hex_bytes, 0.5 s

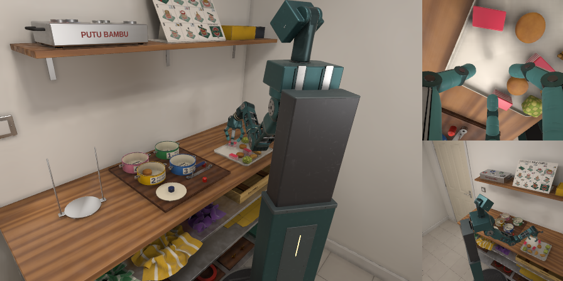R 160 677 1475, -4 100 3, 75 5 -66, 55, tips 0 -36 152, 31 18 152, -31 18 152. Base. Camera 760, 2 42 91, 100 -4 0

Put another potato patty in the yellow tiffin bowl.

C048E588F76E801AC0A07800800800800800800800800800800800800
